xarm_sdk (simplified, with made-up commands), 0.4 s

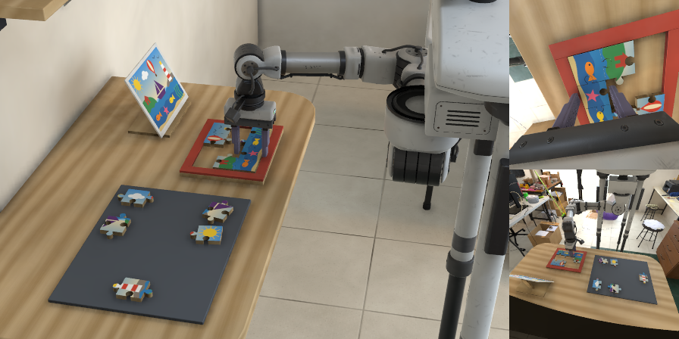R 606 -313 35, 0 0 -100, 100 -6 0, 55. Base. Camera 312 1278 1030, 15 -83 -54, -99 -17 -2
arm.set_servo_cartesian([605.9, -312.7, 35.3, -179.9, -0.2, 86.8])
arm.set_gripper_position(427)
base.move(0.0, 0.0, 0.0)

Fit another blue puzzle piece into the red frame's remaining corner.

arm.set_servo_cartesian([613.8, -250.4, 59.8, -180.0, -0.2, 101.6])
arm.set_gripper_position(457)
